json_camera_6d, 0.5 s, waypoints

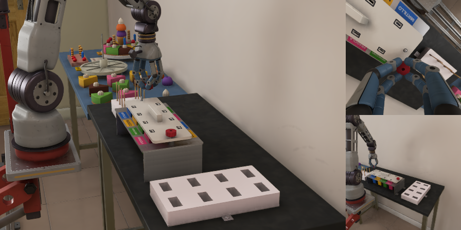R -85 -109 1803, 2 94 34, -83 -18 53, 4, tips 19 -10 147, 18 10 146, -18 9 146, -18 -10 146. Camera 698, -1 -94 -35
{"arm": {"position": [-0.085, -0.109, 1.803], "rotation": [-0.557, 0.294, -0.777, -0.830, -0.179, 0.527], "gripper": 0.004, "thumb": [0.019, -0.010, 0.147], "index": [0.018, 0.010, 0.146], "middle": [-0.018, 0.009, 0.146], "ring": [-0.018, -0.010, 0.146]}}

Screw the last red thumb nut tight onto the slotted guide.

{"arm": {"position": [-0.102, -0.096, 1.789], "rotation": [0.221, 0.338, -0.915, -0.975, 0.093, -0.202], "gripper": 0.002, "thumb": [0.018, -0.009, 0.146], "index": [0.018, 0.009, 0.146], "middle": [-0.018, 0.009, 0.146], "ring": [-0.018, -0.009, 0.146]}}
